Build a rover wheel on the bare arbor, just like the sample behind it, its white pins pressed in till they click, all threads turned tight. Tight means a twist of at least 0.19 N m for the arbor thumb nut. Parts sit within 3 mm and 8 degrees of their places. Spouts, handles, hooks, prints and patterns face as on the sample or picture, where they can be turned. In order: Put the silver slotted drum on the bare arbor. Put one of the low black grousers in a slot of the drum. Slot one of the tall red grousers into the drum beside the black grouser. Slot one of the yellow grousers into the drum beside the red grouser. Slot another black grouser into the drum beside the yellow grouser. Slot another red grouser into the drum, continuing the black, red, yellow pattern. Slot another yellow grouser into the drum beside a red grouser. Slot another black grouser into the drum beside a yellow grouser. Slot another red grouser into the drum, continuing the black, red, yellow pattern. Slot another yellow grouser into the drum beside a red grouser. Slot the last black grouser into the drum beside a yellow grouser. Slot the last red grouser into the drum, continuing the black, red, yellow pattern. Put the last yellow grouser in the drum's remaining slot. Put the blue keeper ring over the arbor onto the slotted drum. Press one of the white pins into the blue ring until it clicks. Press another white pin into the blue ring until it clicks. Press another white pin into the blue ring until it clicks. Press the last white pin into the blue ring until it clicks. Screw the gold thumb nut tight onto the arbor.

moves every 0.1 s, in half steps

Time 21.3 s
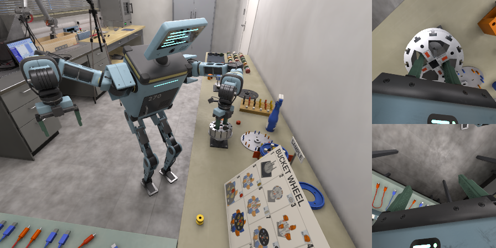C535 R379621407500600499578500563110e338574473 L552655462499600501580500560044e579598534

L500514497e501502502
L500520497e501504502
L500520497e503508503
L500522497e502512499
L500524500e502512499
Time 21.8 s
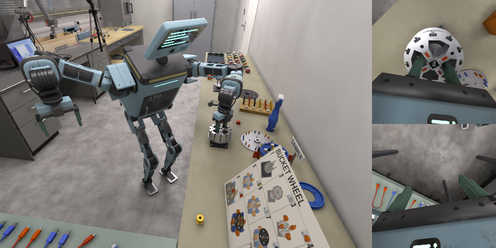C535 R379621406500600499578500563110e338574473 L553662462499600501580500561043e579600534

L498522501e503508503
L497514503500500500490e501508502
L497508503e500502500
L497508503
hold
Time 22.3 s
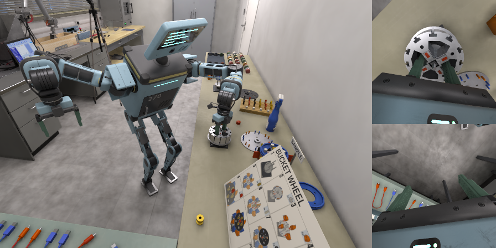C535 R379621407500600499578500563110e338574473 L553664462500600500580500561043e579601534

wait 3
L497502503
L497502503500500500511
L497500503
hold
hold
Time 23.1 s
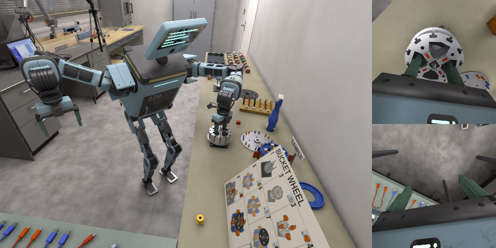C535 R378621407500600499578500563110e338574473 L552664462500600500580500561054e580601534

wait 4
L502502499
hold
hold
hold
L500474500
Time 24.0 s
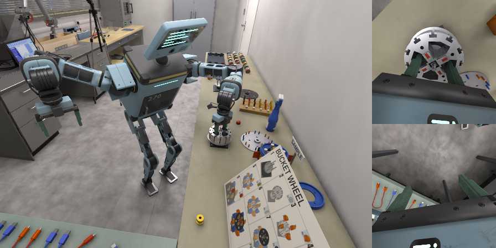C535 R379621406500600499578500563110e338574473 L552664462500600500580500561054e580601534

L504448507
L522440536500494500500
L543450571500486500508e531474573
L562470594500482500500e539482600
L569490606500482500500e537496614
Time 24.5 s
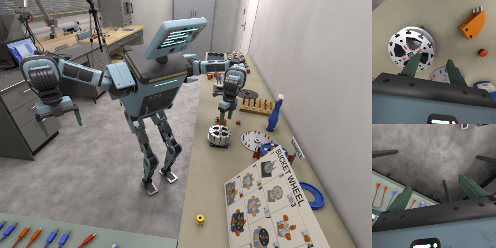C535 R379621407500600499578500563110e338574473 L563652478500600500573500568062e585595549

L570502610501480502500e531510619
L569500609501480502500e521510620
L569498609500480500500
L570500610502480499500
L570500610502480499500
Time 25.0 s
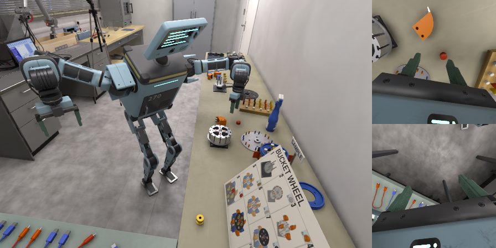C535 R379621407500600499578500563110e338574473 L582652509500600500559500581062e590599582

L570500610501480502500
L569500609501480502500
L570502610502480499500
L569502609502480499500
L568504607500480500500
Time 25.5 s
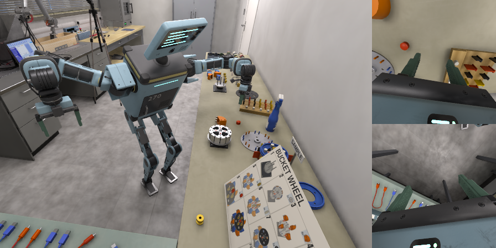C535 R379621407500600499578500563110e338574473 L601652538500600500542501591062e584605611

L566518601500480500500
L558536592502484499500
L537548558502490499500
L518550524
L505532506
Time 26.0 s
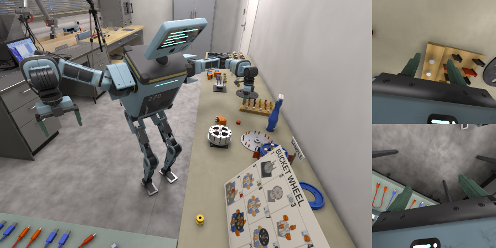C535 R379621407500600499578500563110e338574473 L611662555500600500533500594062e576610624

hold
L499500498500498500500
hold
L500500500500500500500
L500500500
L500502500
L500518497
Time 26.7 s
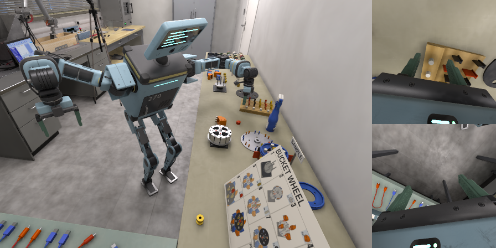C535 R379621407500600499578500563110e338574473 L611663555500600500532500595062e576610624

L500534497500502500500
L500540500
L500538500
L500536500
L500532500
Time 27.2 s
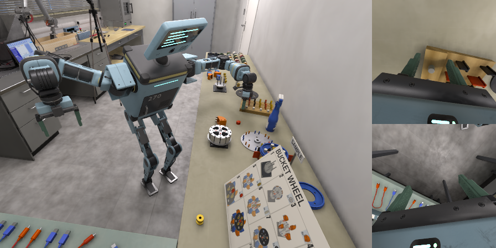C535 R379621407500600499578500563110e338574473 L611673555500600500533500594062e577611623

L500520500
hold
hold
L500500500500500500460
L500500500500500500460
